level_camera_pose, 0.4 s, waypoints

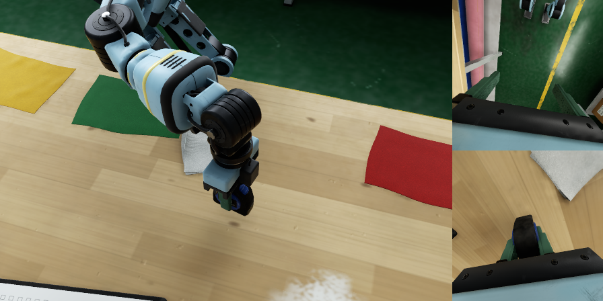R -2 733 492, 0 100 -1, 51 1 86, 32. L 241 564 1154, 0 100 0, 29 0 96, 110. Camera 802, -1 77 63, 100 2 0
R500683373500600499551501586032 L560641538500600500529500596110

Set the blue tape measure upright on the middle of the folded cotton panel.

R492678404500600500551500586000 L560641539500600500529500596110
